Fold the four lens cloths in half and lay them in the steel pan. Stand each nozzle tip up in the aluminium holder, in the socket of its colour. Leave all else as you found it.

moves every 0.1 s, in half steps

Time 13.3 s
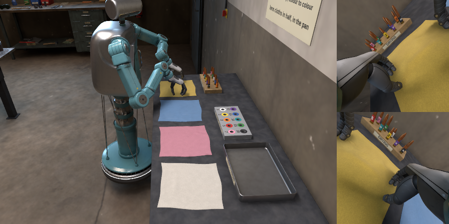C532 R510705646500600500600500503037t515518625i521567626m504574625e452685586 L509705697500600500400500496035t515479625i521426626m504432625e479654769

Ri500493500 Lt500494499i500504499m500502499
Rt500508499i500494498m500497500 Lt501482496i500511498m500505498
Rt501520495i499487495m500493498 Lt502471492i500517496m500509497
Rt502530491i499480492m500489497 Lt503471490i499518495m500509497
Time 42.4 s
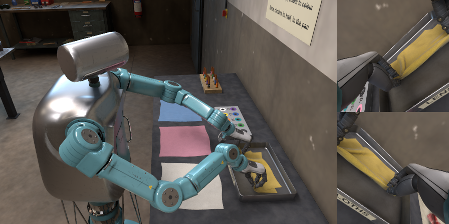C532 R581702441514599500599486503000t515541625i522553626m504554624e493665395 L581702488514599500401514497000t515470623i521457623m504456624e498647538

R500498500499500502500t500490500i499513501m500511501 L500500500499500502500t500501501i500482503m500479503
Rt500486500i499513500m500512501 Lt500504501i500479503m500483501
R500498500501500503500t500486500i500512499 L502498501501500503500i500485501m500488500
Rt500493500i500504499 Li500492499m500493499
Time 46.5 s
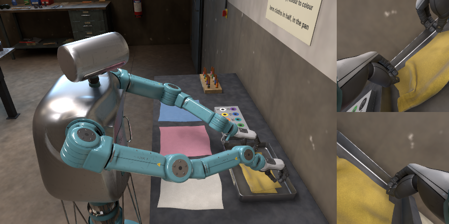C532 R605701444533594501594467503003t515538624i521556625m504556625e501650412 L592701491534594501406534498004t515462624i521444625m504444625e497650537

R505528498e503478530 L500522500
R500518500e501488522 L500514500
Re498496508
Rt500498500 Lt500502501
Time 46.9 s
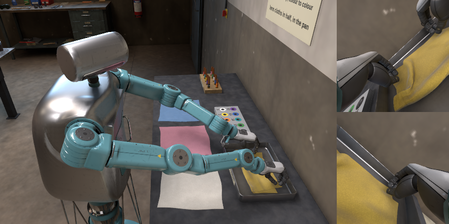C532 R606704444534594501594466503002t515540624i521556625m504556625e502647416 L592703491534594500406534498002t515461624i521444625m504444625e497651535

R501506498t500497500 Lt500503501
Rt500496501
Lt500504501
hold
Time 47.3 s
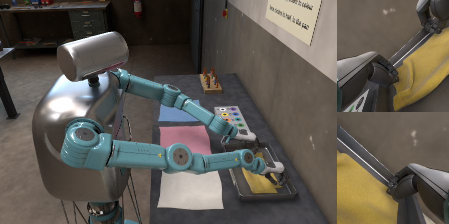C532 R606704444534594501594466503002t515539624i521556625m504556625e502647417 L592704491534594500406534498002t515460624i521444625m504444625e497651535

R499504497t500495501 L502504501t500505501
R498504495 L506502501
R500504491t500495501 L509504500t500505501
R498504490t499495502 L511504501
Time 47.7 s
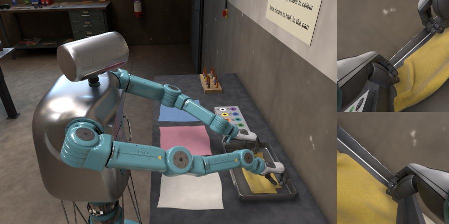C532 R606704443534594501594466503003t516538624i521556625m504556625e502648415 L593703491534594501406534498004t515463624i521444625m504444625e497650534

R498506490 L511504501
R498506490e502508477 L513504501
R498506490e501506478 L513504500
R499506488e500506482 L513504500t501503501
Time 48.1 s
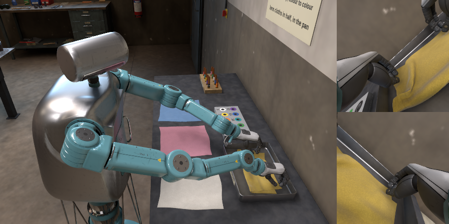C532 R606703442535594501594465503004t516537625i521556625m504556625e502649411 L596703491534594501406534498005t515463624i521444625m504444625e498650532

R498508490 L512504499
R498508490 L511506501
hold
Rt498496500 Lt500502501
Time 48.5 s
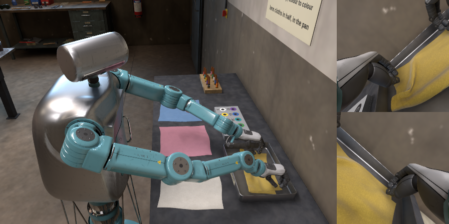C532 R605703441534594501594466503004t516537625i521556625m504556625e502650409 L598703491534594501406534498005t515463624i521444625m504444625e499649529

hold
hold
hold
R499506493 L497506501
R500506491t499496501 L496506500
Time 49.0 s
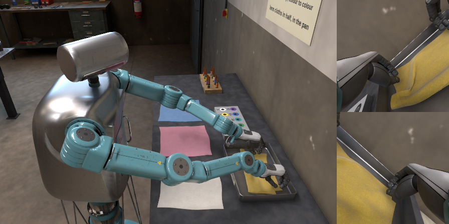C532 R605704440534594501594466503004t515537624i521556625m504556625e502650408 L597703491534594500406534498003t515462625i521444625m504444625e499649530

R498506490 L493504497t500503500
R499506488 L491504496
R499506488 L490504498
R499506488 L492504498t500504501e498498508
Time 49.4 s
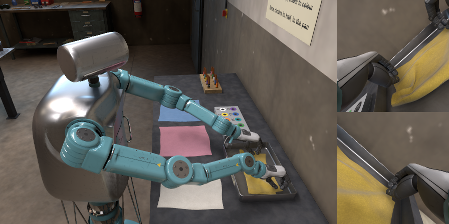C532 R605704439534594502594466503004t515537624i521556625m504556625e502651406 L595703490534594501406534498003t516462624i521444625m504444625e498650531

R499506488 L492502498e499496506
R499506488 L492502498e499500506
R497506488t498497501 L492504498e499502506
R499506488 L494504499
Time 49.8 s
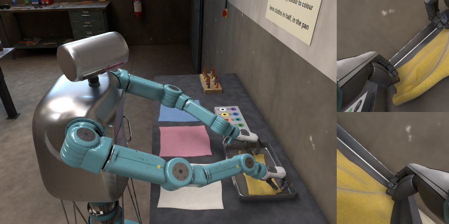C532 R605704437534594502594466503004t516537624i521556625m504556625e502652404 L594703489534594500406534498004t516462624i521444625m504444625e498650533

R500506491 Lt498504501
Rt497497501
L499504502
Rt497497501 Lt497504501
R500504496 L501502503
R500492496 L501492503
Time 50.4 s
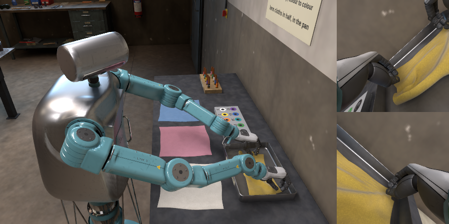C532 R605703437534594502594466503004t516537625i521556625m504556625e501652403 L593703489534594500406534498004t516462624i521444625m504444625e498650533

R498476495t496497501 L500482504t497505501
R490466502499500502500t499499500 L498474504t498503501
R481464507t501502499 L496470505499500502500t500498500
R479466508500500504500t502503499 L492470507500500504500t501496499
